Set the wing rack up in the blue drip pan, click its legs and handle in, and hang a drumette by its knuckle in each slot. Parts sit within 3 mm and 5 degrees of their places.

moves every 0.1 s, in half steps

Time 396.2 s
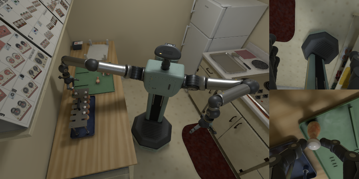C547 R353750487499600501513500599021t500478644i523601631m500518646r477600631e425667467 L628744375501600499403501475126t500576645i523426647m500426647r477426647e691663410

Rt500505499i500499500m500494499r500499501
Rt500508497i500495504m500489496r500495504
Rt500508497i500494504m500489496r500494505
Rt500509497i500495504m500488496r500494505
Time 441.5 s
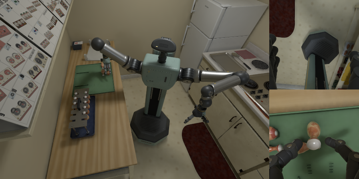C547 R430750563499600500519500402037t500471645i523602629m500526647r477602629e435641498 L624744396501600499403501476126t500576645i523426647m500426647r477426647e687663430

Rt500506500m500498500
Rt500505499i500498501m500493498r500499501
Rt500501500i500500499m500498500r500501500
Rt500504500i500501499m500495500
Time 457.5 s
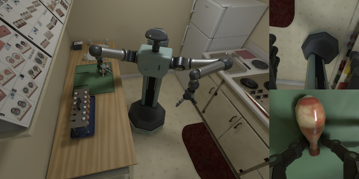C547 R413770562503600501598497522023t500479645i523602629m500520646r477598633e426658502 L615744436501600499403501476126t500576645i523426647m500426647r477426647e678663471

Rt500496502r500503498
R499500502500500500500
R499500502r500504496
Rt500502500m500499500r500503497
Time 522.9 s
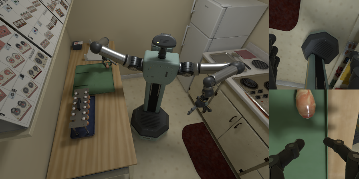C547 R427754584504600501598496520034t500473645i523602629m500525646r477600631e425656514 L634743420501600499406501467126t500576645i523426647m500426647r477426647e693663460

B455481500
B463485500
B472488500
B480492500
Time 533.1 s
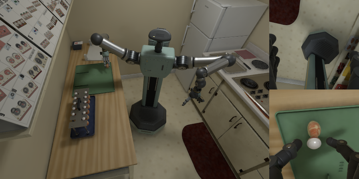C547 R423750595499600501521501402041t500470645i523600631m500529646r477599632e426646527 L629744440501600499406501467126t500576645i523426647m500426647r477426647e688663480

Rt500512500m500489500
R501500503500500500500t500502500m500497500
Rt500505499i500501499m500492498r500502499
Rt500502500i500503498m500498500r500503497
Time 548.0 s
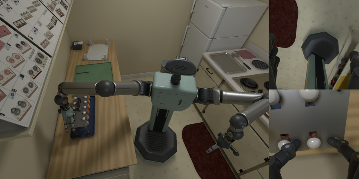C547 R388733388497600497518498402049t500465644i523595635m500532646r477594636e463646388 L647744341501600499405501468126t500576645i523426647m500426647r477426647e707663382

R500498504i500509493m500501500r500509493
R499484506r500506495
R500466507r500504497
R506436506t500494501i500501499e514462529
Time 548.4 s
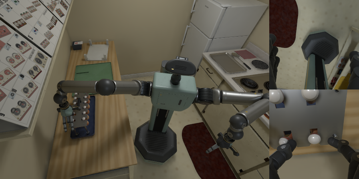C547 R388728389497600497518498402058t500457644i523601631m500533646r477602630e464644389 L647744341501600499405501468126t500576645i523426647m500426647r477426647e707663382

R519416504t500501501i500502498e526450531
R556430511t500507501
R590458519t500509500e583456476
R606470520e597456475
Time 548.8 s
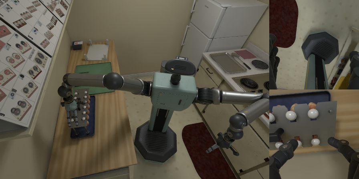C547 R401715392497600497518497402053t500462645i523601631m500533646r477602629e476634390 L647744341501600499405501468126t500576645i523426647m500426647r477426647e707663382

R607474522e597464475
R602476526
R594478524
R572484518
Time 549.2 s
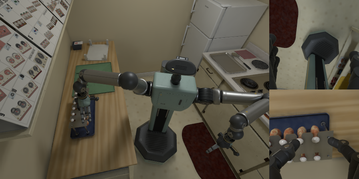C547 R422710396496600496518497402051t500465645i523601631m500533646r477602629e497628384 L647744342501600499405501468126t500576645i523426647m500426647r477426647e707663381

R549490512
R522496506
hold
R498500503
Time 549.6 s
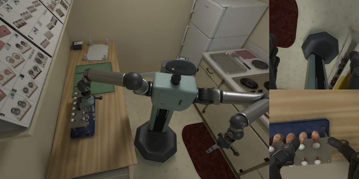C547 R427709397497600497518498402051t500465645i523601631m500533646r477602629e502627383 L647744341501600499405501468126t500576645i523426647m500426647r477426647e707663381

hold
hold
hold
hold
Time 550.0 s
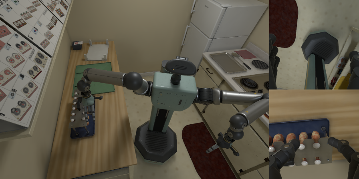C547 R427709397497600497518498402051t500465645i523601631m500533646r477602629e502627383 L647744341501600499405501468126t500576645i523426647m500426647r477426647e707663382

R499500502
hold
hold
hold
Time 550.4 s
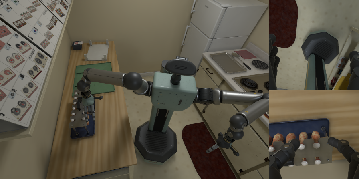C547 R427709397497600497518498402051t500465645i523601631m500533646r477602629e502627383 L647744341501600499405501468126t500576645i523426647m500426647r477426647e707663382

done
